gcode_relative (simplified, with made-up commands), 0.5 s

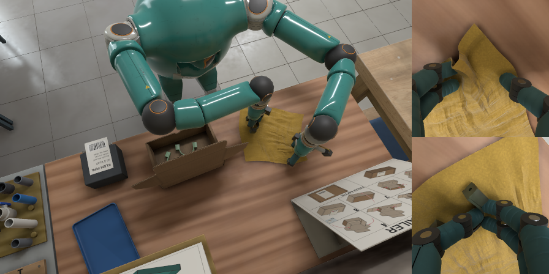R 408 137 801, 1 13 -99, -64 76 10, 0, tips 0 -5 143, 12 6 146, -12 7 146. L 574 215 796, 0 0 -100, 63 -77 0, 44, tips 0 30 144, 12 -30 145, -12 -32 145. Base. Camera 715 -180 1646, -33 13 -93, 33 94 1

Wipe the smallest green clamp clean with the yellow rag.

T1 G91 G1 X1.0 Y3.8 Z15.2 A2.7 B1.1 C-2.1 S0.0
T1 M100 (thumb) 0.0 -1.1 0.7
T1 M100 (index) 0.0 0.9 0.5
T2 G91 G1 X0.0 Y0.0 Z0.0 A0.0 B0.0 C0.0 S47.4
